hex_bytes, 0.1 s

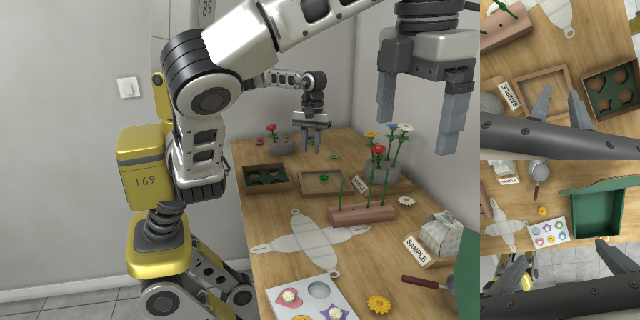R 210 175 426, 0 100 0, 21 0 -98, 110. L 184 456 1002, -6 99 -11, -86 0 51, 28. Base. Camera 1418, -4 43 90, 100 9 0

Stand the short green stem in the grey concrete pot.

8008008008008008000008C771D8167E87C0800BED800800800
